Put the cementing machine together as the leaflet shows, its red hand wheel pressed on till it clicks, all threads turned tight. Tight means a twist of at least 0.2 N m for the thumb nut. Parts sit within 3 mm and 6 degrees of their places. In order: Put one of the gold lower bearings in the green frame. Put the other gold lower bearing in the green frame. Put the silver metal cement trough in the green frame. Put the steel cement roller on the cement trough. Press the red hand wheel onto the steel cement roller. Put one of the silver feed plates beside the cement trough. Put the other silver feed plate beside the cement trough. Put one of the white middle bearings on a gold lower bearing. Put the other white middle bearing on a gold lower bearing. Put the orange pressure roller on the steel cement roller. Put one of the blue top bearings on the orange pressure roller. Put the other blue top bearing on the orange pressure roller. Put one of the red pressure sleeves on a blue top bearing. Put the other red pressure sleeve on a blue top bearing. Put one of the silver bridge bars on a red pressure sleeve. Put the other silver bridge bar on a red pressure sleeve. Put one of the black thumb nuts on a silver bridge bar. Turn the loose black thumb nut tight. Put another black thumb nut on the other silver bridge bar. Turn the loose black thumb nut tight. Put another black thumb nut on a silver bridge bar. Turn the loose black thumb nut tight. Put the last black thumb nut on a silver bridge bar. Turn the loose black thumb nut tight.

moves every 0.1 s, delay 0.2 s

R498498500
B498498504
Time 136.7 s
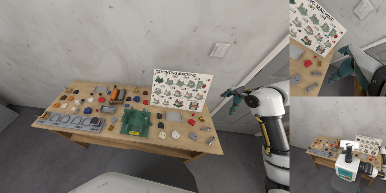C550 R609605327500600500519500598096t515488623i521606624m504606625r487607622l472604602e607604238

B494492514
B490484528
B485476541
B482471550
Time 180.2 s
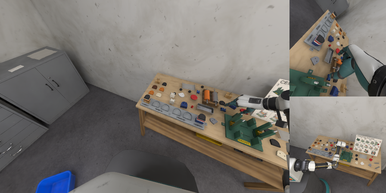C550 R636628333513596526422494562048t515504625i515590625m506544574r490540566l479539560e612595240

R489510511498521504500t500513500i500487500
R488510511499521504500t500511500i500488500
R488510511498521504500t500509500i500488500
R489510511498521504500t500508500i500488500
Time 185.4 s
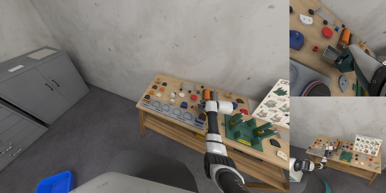C550 R619662352500600500545500590000t515539624i517551625m506544569r491540560l480539555e574622258

R492464504500490500500m500500497r499501497l500500498
R489475505500484500500
R487483507500480500500m500500497l500501498
R486485508500479500500
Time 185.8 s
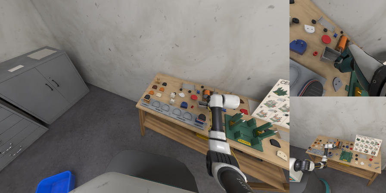C550 R616649354500600500534500594000t514540624i517551626m506544566r490541558l479540553e576620260

R485485508500479500500m500501498r500501499
R485486507501480500500
R490490504501486500500t505522490r500502499l500501499
R495494501
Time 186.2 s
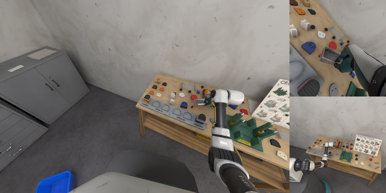C550 R611644357500600500507500600000t514540624i517551626m506545563r490541557l479541551e578617263

hold
hold
hold
B499497500
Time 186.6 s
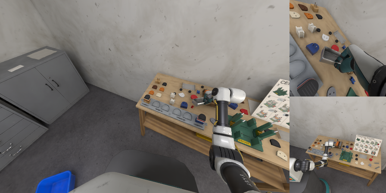C550 R610643357500600500501500600000t514540624i517551625m506545563r490543556l478542551e578616264

B497489500
B494479500
Rt506522491 B491471500
B491470500
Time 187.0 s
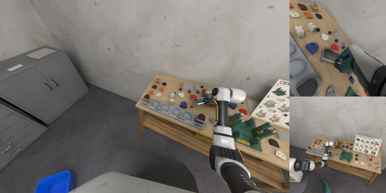C550 R611643357500600500501500600000t514540624i517551625m506545563r490543556l478542551e581616263

B493475500
B496486500
hold
hold
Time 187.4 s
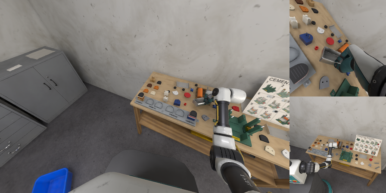C550 R609644358499600500501500600000t514539624i517551625m506545563r490543556l478542551e576616265

hold
Rt507522491i504478490
hold
hold
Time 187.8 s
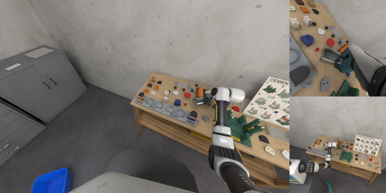C550 R610643357500600500501500600000t514539624i517551625m506545563r490543556l478542551e579616264

hold
hold
Rt507523490
hold
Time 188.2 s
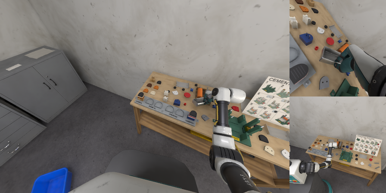C550 R609644357500600500501500600000t514540624i517551626m506545563r490543556l478542551e578616264

hold
R495518501500494500500
R491537503500489500500
R491545503500490500500
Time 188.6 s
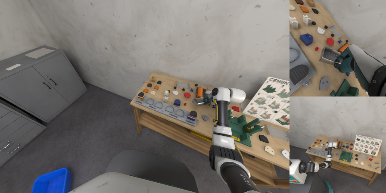C550 R609645358500600500499500600000t515540624i517551626m506545563r490543556l478542551e578616264

R495535502
R497523500
R498515499
R499508499
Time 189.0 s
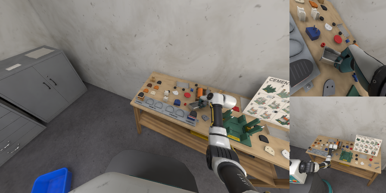C550 R607661359500600500490500599000t515540624i517551626m506545563r490543556l478542551e576618264

R499506499
hold
hold
hold
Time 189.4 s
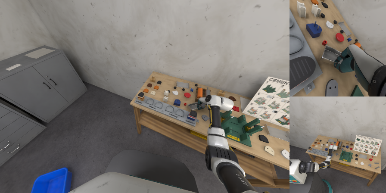C550 R607664359500600500490500600000t515539624i517551626m506545563r490543556l478542551e575618264

R499499499t505518493i502483493
Rt502506498i501494498
Rt500499500i499501500
Rt499497500i498503500
Rt500495500i499505500
